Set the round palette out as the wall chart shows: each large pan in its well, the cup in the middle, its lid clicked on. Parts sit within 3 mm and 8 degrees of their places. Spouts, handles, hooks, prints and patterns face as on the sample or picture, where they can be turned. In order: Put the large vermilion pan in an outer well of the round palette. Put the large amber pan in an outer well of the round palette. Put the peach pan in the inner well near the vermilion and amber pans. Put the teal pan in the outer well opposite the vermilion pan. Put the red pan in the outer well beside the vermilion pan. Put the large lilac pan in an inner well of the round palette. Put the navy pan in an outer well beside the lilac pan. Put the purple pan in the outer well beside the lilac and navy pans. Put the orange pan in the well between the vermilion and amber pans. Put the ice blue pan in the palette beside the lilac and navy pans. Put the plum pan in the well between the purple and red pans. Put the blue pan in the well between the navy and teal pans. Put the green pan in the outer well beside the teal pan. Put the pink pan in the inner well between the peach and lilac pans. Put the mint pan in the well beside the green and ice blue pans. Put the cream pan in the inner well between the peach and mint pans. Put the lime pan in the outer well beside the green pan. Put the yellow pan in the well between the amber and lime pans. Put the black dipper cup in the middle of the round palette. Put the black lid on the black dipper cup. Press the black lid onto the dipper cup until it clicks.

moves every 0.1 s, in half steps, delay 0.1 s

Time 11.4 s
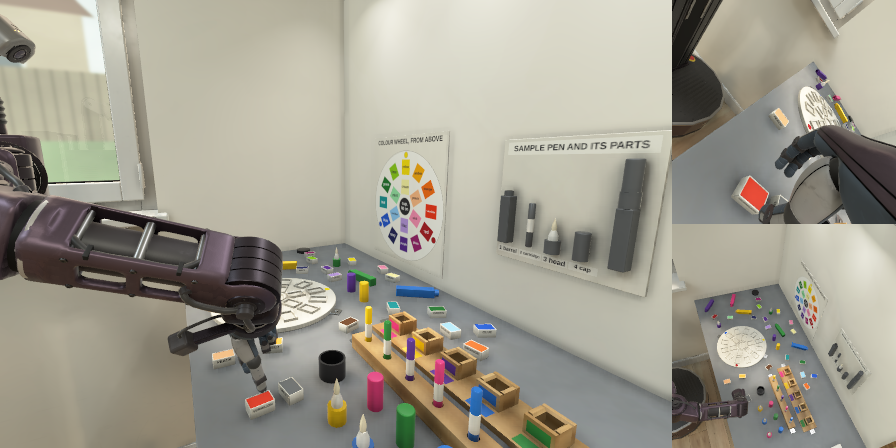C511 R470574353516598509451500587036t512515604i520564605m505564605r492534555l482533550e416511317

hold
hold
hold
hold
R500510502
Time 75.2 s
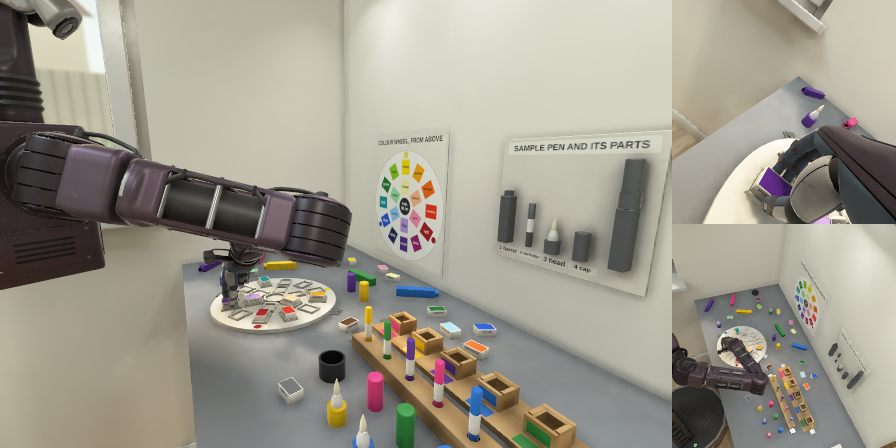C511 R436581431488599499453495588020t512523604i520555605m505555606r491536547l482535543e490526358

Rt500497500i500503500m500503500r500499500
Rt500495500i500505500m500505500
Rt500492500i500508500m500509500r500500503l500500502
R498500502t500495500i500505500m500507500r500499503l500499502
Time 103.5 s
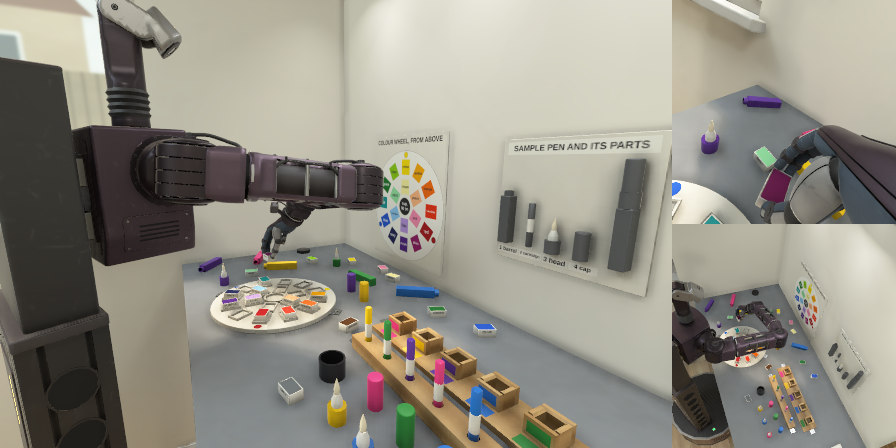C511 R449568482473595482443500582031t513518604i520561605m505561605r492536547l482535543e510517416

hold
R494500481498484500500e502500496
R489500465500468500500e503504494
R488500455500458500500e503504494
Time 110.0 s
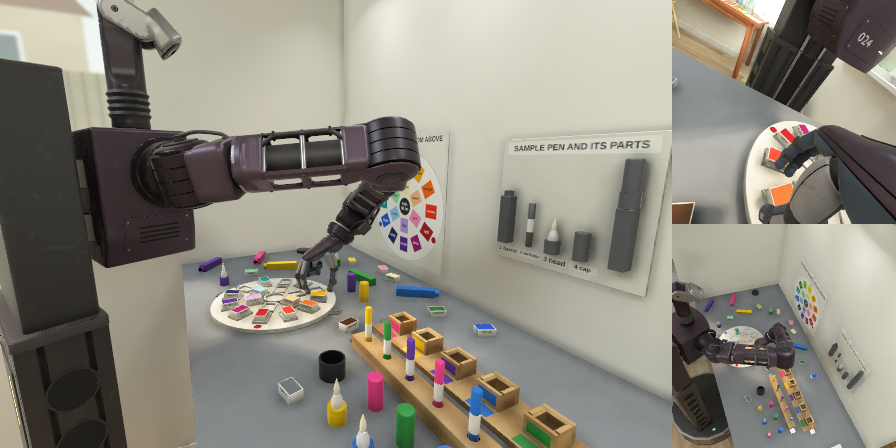C511 R491571422499599483401497489036t513515604i520564605m505564605r492534556l482533550e517501376

R571498497508542497500
R569498494508540497500
R569500492508540497500
R567500492508540497500
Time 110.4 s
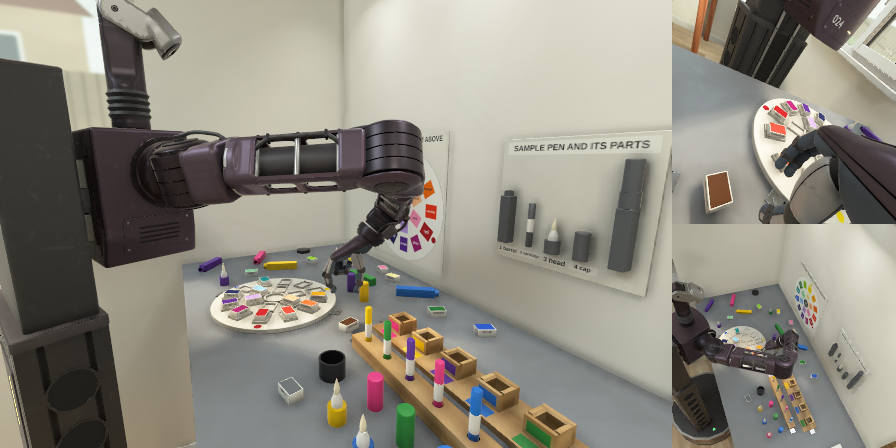C511 R504571422497599489401498514036t513515604i520564605m505564605r492534556l482533550e516502369

R567500490508542497500
R567498488509542495500
R568498484509542495500
R566500484509540495500
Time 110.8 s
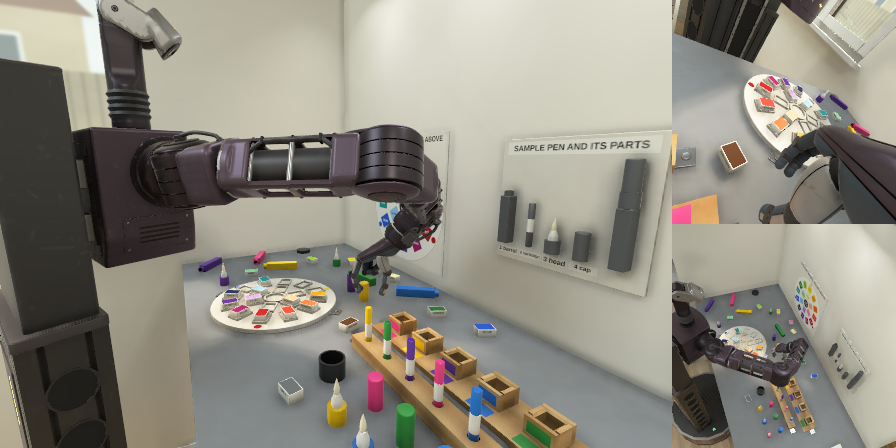C511 R519571419497600497410499544036t513515604i520564605m505564605r492534556l482533550e514505359

R568500482507542495500
R566498482507540493500e488498475
R566498480507540493500e490500475
R566498478507542493500
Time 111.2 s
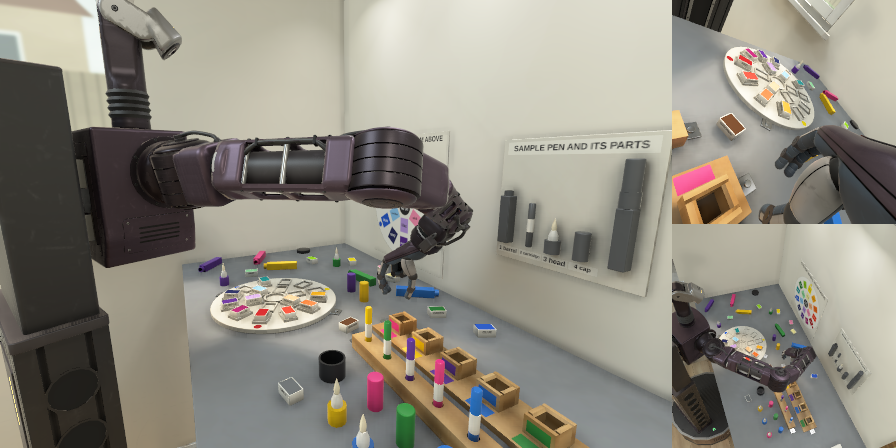C511 R531571416500600501424499565036t513515604i520564605m505564605r492534556l482533550e513506355

R567500476505542492500
R567500476505542492500
R565500476505540490500
R565498476505542490500
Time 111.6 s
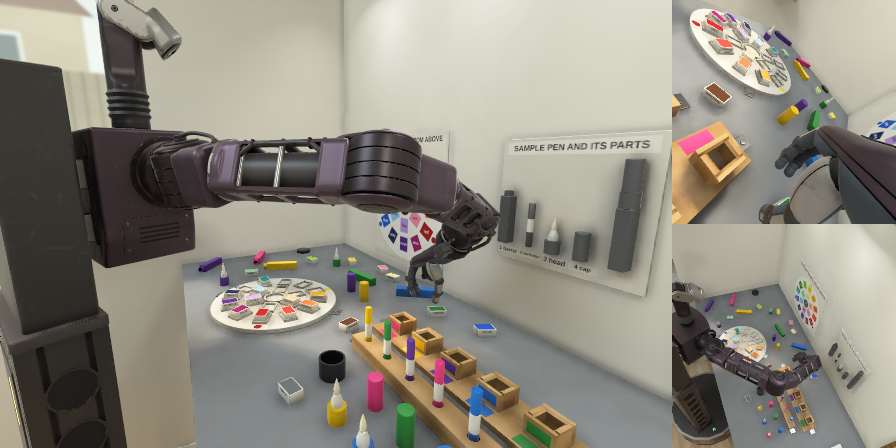C511 R545571412505600504445499583036t513515604i520564605m505564605r492534556l482533550e511507351

R565498476503542490500
R565498476503540490500
R565500476501540490500
R562504478501540490500
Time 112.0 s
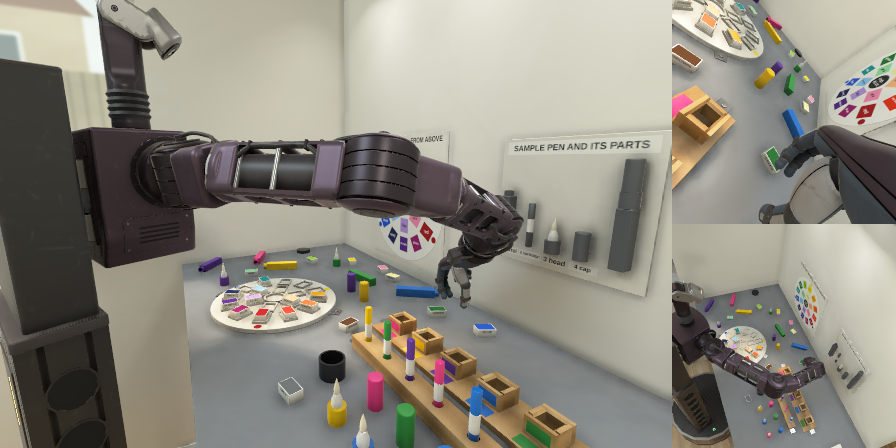C511 R560571406513599504474500596036t513515604i520564605m505564605r492534556l482533550e510508348

R558510481501540492500
R547516486501534492500
R531518493501524494500
R514514497500514496500
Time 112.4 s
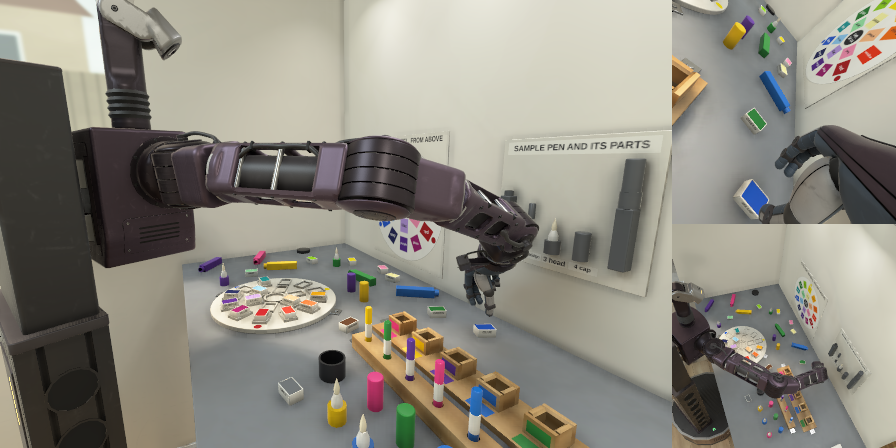C511 R569574403518598501495500600036t513515604i520564605m505564605r492534556l482533550e510508349

hold
R498500500
hold
hold
R498508504
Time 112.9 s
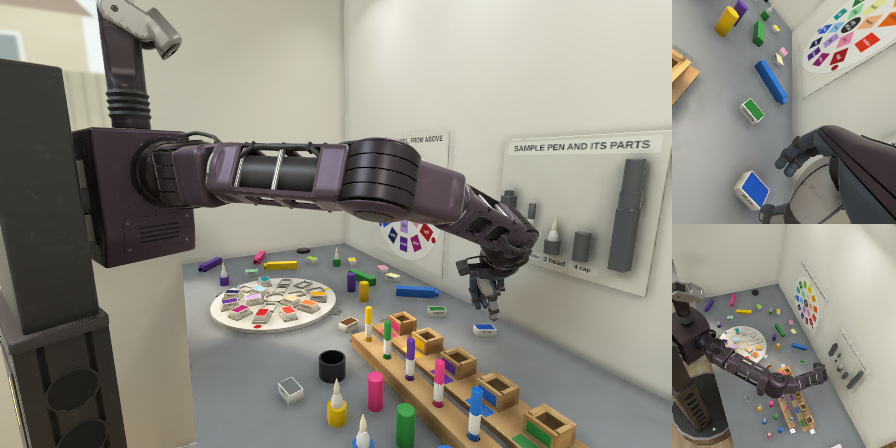C511 R571575402519598501499499600036t513515604i520564605m505564605r492534556l482533550e510509349

R498520504498502500500
R498530504
R498532504
R498528502500500498500
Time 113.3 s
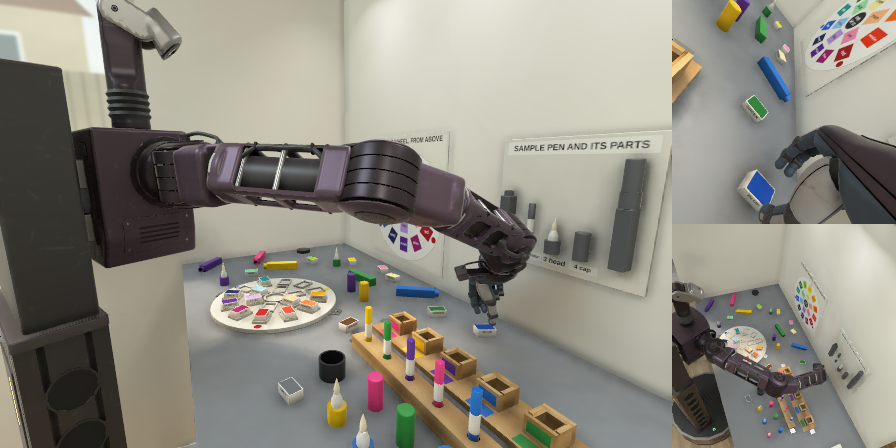C511 R571579403519598500500500600036t513515604i520564605m505564605r492534556l482533550e511510351

R498522502t500504500i500495500m500496500
R498514502
R498508502t500504500i500495500m500496500
Rt500503500i500495500m500496500
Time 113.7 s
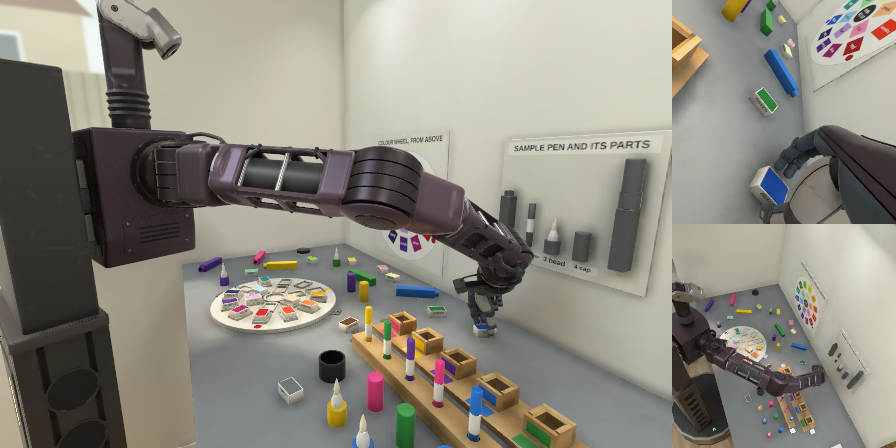C511 R571584403520598500500500600029t513518604i520559605m505560605r492534556l482533550e512512353

Rt500503500i500495500m500496500
Rt500503500i500495500m500496500
Rt500503500i500495500m500496500
Rt500499500i499500500m500496500
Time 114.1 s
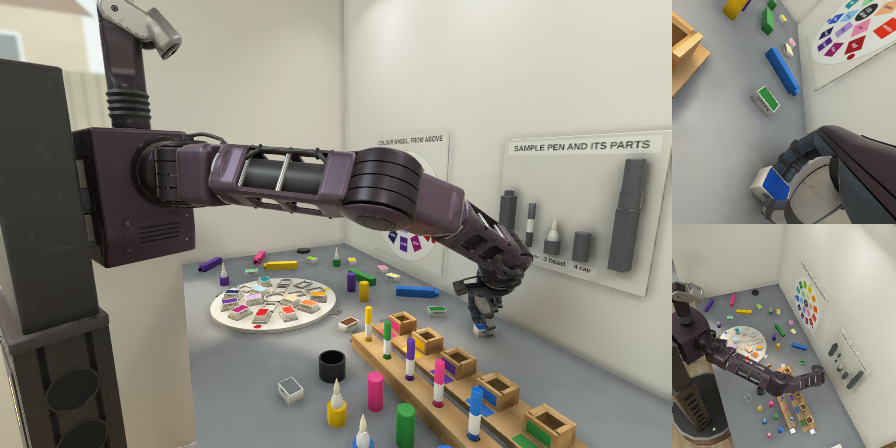C511 R571584403520598500500500600023t513520604i520555605m505556605r492534556l482533550e512512353

Ri500501500m500496500
Rt500505499i500497499m500499500
R496490500t501512498i500493499m500498499r500500498l501500498
R496476502t501517496i499491498m499496498
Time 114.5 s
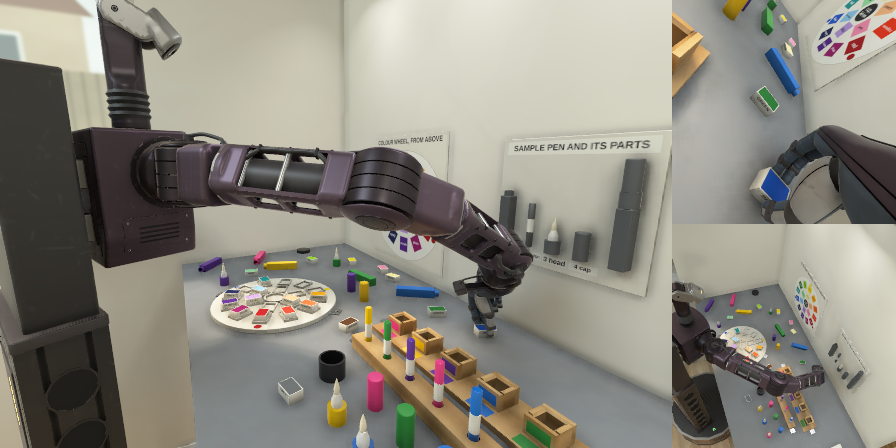C511 R571584403520598500500500600021t513520604i520554605m506554605r492534556l482533550e512512352

R481458506500496500500m499494497r500500497
R460444516500486500500t502516496i498490497m499492497l501500498
R442444523500476500500r500500498
R431454526500466500500r500500498l500500498
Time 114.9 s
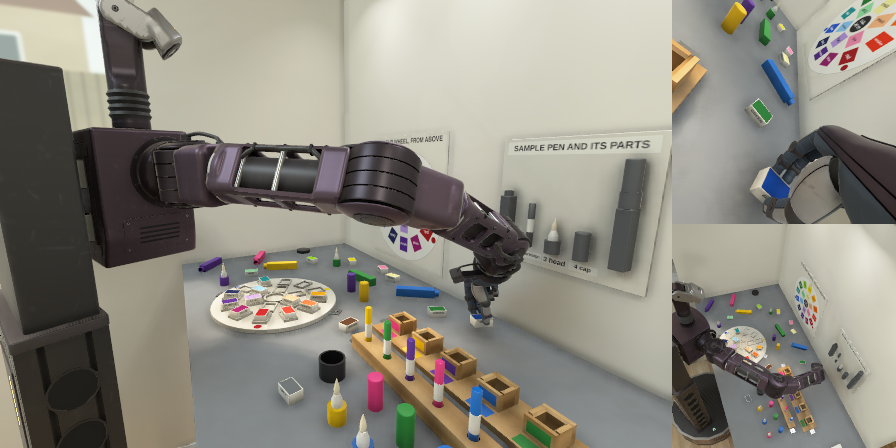C511 R566576405520598501494500600019t512521604i520553606m505554605r492534553l483533547e509509347

R425468527500460502500
R425476529500458502500i499491497m500494498r500500498l500500498
R425482531500458500500
R423488531500458500500r500500498l500501498
